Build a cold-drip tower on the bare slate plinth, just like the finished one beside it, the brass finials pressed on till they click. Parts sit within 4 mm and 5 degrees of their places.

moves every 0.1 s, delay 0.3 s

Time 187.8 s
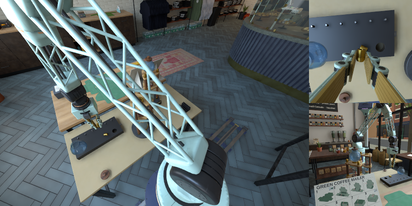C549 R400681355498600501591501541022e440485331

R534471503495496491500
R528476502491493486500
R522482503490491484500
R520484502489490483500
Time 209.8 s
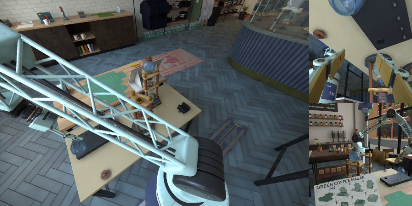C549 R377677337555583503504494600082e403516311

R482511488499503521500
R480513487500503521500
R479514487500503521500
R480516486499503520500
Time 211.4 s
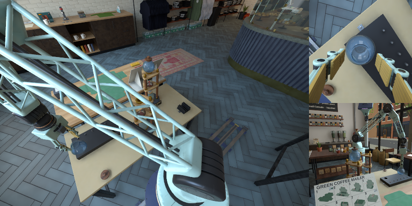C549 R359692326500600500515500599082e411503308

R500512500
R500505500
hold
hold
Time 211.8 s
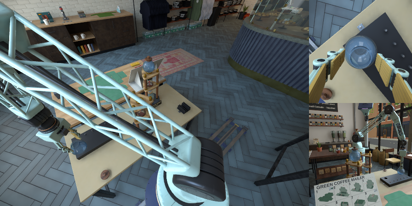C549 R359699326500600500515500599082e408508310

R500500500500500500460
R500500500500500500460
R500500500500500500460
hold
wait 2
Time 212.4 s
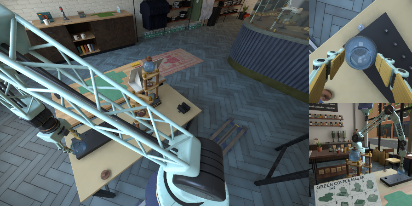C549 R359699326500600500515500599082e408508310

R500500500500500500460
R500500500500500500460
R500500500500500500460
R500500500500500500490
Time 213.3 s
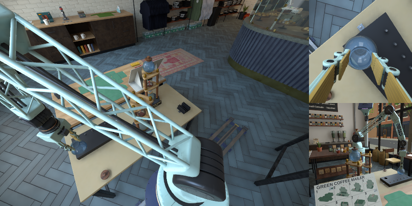C549 R360698326500600500515500599055e409507309

R507465505
R514459510
R523457516
R529458520
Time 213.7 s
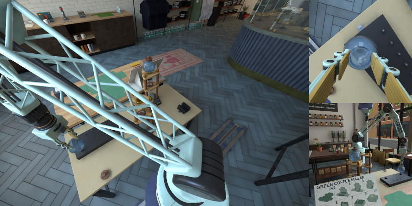C549 R361686327499600501515499599055e415498308

R533461523
R534464525
R536466526
R537468527
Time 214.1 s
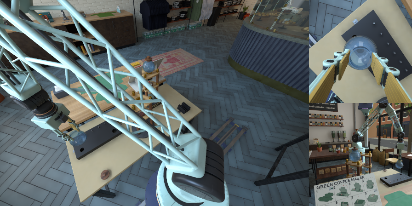C549 R371669334498600500515500599055e430484311

R538469527
R539469527
R540469526
R540469525
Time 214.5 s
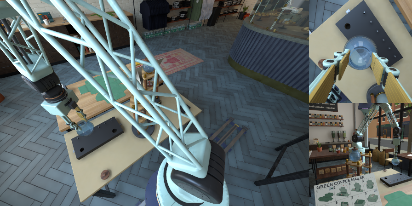C549 R387655345498600500515500599055e447472315

R541470523
R541469522
R542469521
R542469520
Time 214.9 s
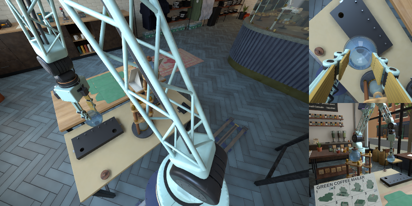C549 R404642356498600500515500599055e464463316

R543469518
R544470517
R545469516
R545469515
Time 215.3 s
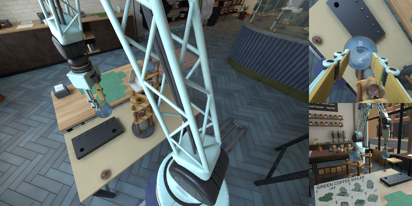C549 R422629364498600500515500599055e481454314

R545469512
R545470511
R546471512
R547472512
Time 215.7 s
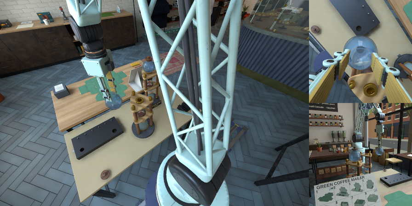C549 R440616370498600500515500599055e498448309

R548476512
R548481512
R542491510
R533502508
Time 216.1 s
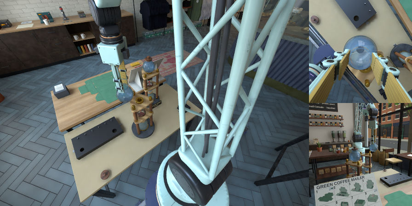C549 R460604375497600500515500599055e513443301

R519512505
R509515503
R502511501
hold
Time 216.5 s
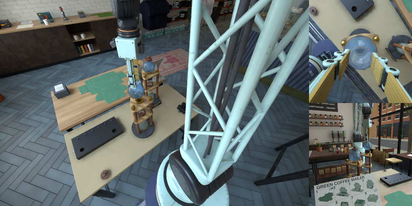C549 R474604378498600500515500599055e518442300

R500499500
hold
hold
R500500500
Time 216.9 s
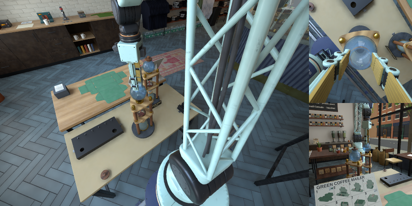C549 R475607378500600501515499599055e517443301

R500501500500500501500
R500503500
R500504500
R500505500
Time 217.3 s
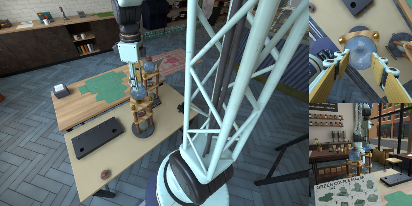C549 R475607379499600500515500599055e517443302

R500505500
R500505500
R500505500
R500505500
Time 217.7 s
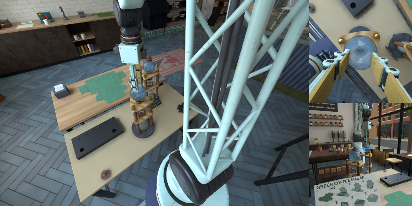C549 R475610379499600500515500599055e516443303

R500504500
R500504500
R500504500
R500505500
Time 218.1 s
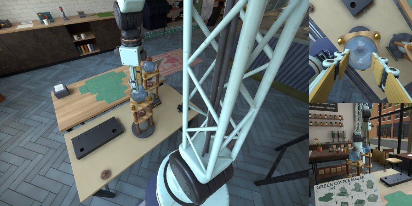C549 R475612379499600500515500599055e515444305

R500504500
R500503500
R500499500
hold
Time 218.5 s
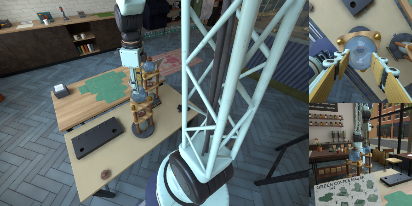C549 R475614379499600500515500599055e514444306

hold
R500500500
hold
hold
R500500500500500500519
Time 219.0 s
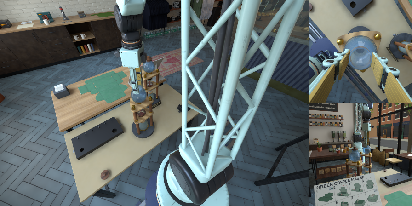C549 R475614379499600500515500599055e514444306

hold
hold
hold
R500498500
R500491500
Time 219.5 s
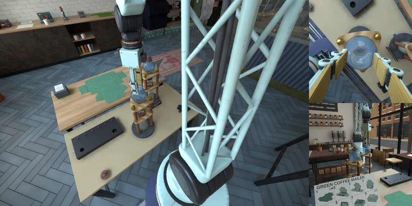C549 R475614379499600500515500599075e514444306

R500481499
R499471497
R496467493500500500497
R490474486
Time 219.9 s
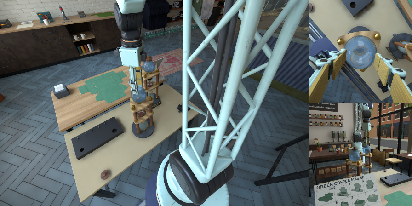C549 R475610379499600501515500599075e516443303

R486488478499500499491
R480506470
R477519464499500500494
R476528462
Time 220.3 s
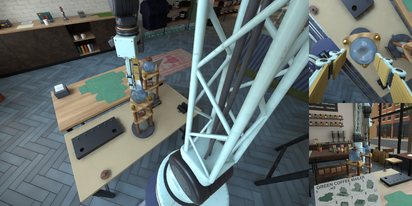C549 R472599375499600501515499599071e519441295

R476532463498500501494
R477535464
R477537465498500502495
R478537464
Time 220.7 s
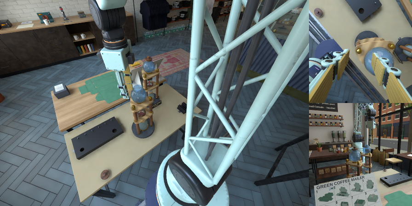C549 R462610358501600502515498599054e514441293

R478537465498500502495
R478537465
R478537465
R478537465
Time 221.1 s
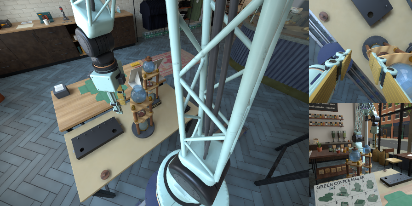C549 R452625343502600502515498599044e502444297

R478536465
R478536465
R478537464
R478537465
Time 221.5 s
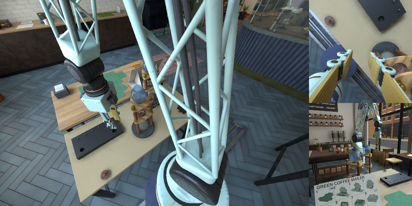C549 R443640329501600502515498599044e485450300

R478537465
R478537465
R478538465
R479539466
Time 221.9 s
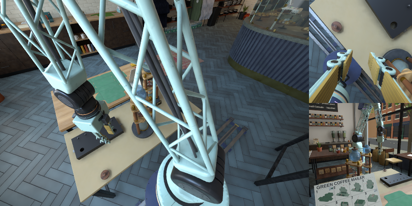C549 R433656314501600502515498599044e463458300

R480540467
R481541470
R482543472
R482544476
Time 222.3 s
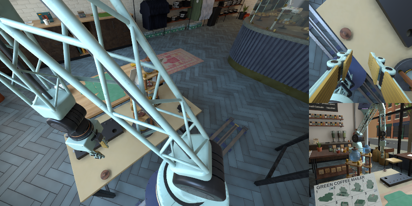C549 R424672300501600500514499599044e440471295

R483546478
R487550482
R491552486
R494549491
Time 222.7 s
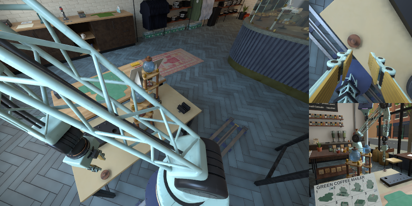C549 R417691290501600500515499599044e419489289

R497543495
R498533497
R499522499
R500511500
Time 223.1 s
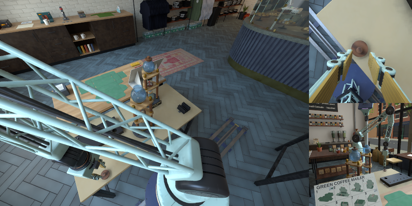C549 R415712285501600500515500599044e401510286

hold
hold
hold
R500505501
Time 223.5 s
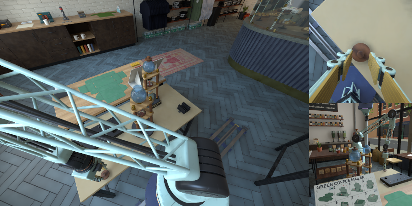C549 R414718285500600500515500599044e397516287

R499510501
R499515501
R500517500
R500515500
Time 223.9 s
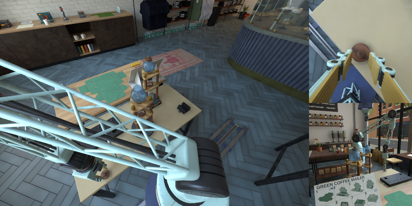C549 R414720285500600500515500599044e396518288

R500511500
R500505500
hold
hold
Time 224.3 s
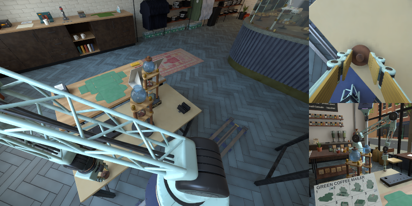C549 R414726285500600500515500599044e392525288

R500500500500500500460
R500500500500500500460
R500500500500500500460
hold
R500500500500500500468
